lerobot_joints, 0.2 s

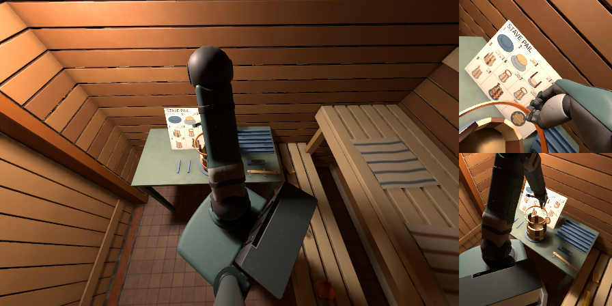R joints 43 30 122 -5 2, 435 -331 1053, -4 7 -100, 71 -70 -8, 0, tips 17 41 124, 24 53 125, 7 51 125. Torso joints 807. Base. Head -55 56. Camera -20 115 1746, 32 -46 -83, -82 -57 0
{"j1.pos": 43.3, "j2.pos": 30.2, "j3.pos": 121.9, "j4.pos": -4.7, "j5.pos": 2.1, "grip.pos": 0, "thumb_x.pos": 16.7, "thumb_y.pos": 41.1, "thumb_z.pos": 123.8, "index_x.pos": 23.5, "index_y.pos": 52.7, "index_z.pos": 124.6, "middle_x.pos": 7.1, "middle_y.pos": 51.2, "middle_z.pos": 124.7, "t1.pos": 806.6, "forward.pos": 0.0, "left.pos": 0.0, "turn_left.pos": 0.0, "pan.pos": -55.3, "tilt.pos": 56.2}

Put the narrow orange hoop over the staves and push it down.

{"j1.pos": 44.5, "j2.pos": 31.1, "j3.pos": 122.0, "j4.pos": -5.4, "j5.pos": 4.6, "grip.pos": 0, "thumb_x.pos": 18.1, "thumb_y.pos": 64.6, "thumb_z.pos": 112.6, "index_x.pos": 20.5, "index_y.pos": 42.2, "index_z.pos": 120.1, "middle_x.pos": 5.5, "middle_y.pos": 40.6, "middle_z.pos": 118.6, "t1.pos": 806.6, "forward.pos": -0.1, "left.pos": 0.0, "turn_left.pos": 0.0, "pan.pos": -55.3, "tilt.pos": 56.2}
